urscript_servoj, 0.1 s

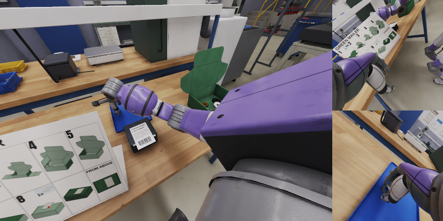R joints 69 26 -30 84 17 -80 39, 643 -222 41, 0 0 -100, 97 -26 0, 29, tips 15 22 125, 24 67 125, 7 67 125, -10 42 56. L joints 75 127 -76 130 141 -41 -81, 249 372 134, 0 0 -100, -57 82 0, 42, tips 15 -18 124, 21 -75 125, 4 -75 126, -13 -76 122. Torso joints 401. Base. Head -50 45. Camera 148 -62 484, 45 -54 -71, -77 -64 0
servoj([1.2129, 0.4468, -0.5288, 1.4668, 0.3018, -1.4024, 0.6726]) # right
rq_move(177) # right
set_thumb([0.015, 0.022, 0.125]) # right
set_index([0.024, 0.067, 0.125]) # right
set_middle([0.007, 0.067, 0.125]) # right
set_ring([-0.010, 0.042, 0.056]) # right
servoj([1.3118, 2.2144, -1.3241, 2.2761, 2.4523, -0.7182, -1.4079]) # left
rq_move(144) # left
set_thumb([0.015, -0.018, 0.124]) # left
set_index([0.021, -0.075, 0.125]) # left
set_middle([0.004, -0.075, 0.126]) # left
set_ring([-0.013, -0.076, 0.122]) # left
set_torso([0.401])
set_base([0.000, 0.000, 0.0000])
set_head([-0.8731, 0.7858])

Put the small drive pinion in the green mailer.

servoj([1.2181, 0.4532, -0.5380, 1.4677, 0.3084, -1.4014, 0.6795]) # right
rq_move(217) # right
set_thumb([0.016, 0.034, 0.122]) # right
set_index([0.023, 0.063, 0.124]) # right
set_middle([0.006, 0.062, 0.123]) # right
servoj([1.3126, 2.2155, -1.3233, 2.2764, 2.4530, -0.7191, -1.4079]) # left
set_thumb([0.015, -0.019, 0.124]) # left
set_middle([0.004, -0.074, 0.126]) # left
set_ring([-0.013, -0.075, 0.122]) # left
set_head([-0.8712, 0.7856])
